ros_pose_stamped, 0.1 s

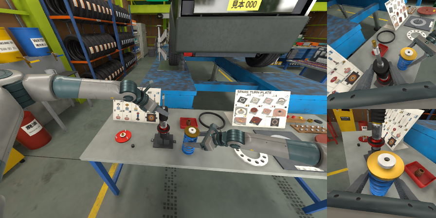R 583 -164 105, 47 63 -61, 80 -60 0, 82. L 650 -1 275, 41 -56 -72, -81 -59 -1, 50. Base. Head 0 36. Camera 140 -1 663, 81 0 -59, 0 -100 0
right_pose: {position: {x: 0.5834, y: -0.1636, z: 0.1051}, orientation: {x: -0.803, y: -0.402, z: -0.394, w: 0.197}}
right_gripper: {position: 0.0824}
left_pose: {position: {x: 0.6505, y: -0.0012, z: 0.2747}, orientation: {x: 0.825, y: -0.422, z: 0.336, w: 0.166}}
left_gripper: {position: 0.0502}
base: {forward: 0.0000, left: 0.0000, turn_left: 0.000}
head: {pan: 0.000, tilt: 0.627}

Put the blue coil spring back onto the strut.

right_pose: {position: {x: 0.5853, y: -0.1635, z: 0.1036}, orientation: {x: -0.804, y: -0.401, z: -0.393, w: 0.197}}
right_gripper: {position: 0.0672}
left_pose: {position: {x: 0.6502, y: -0.0006, z: 0.2401}, orientation: {x: 0.829, y: -0.423, z: 0.327, w: 0.165}}
left_gripper: {position: 0.0459}
base: {forward: 0.0000, left: -0.0001, turn_left: 0.000}
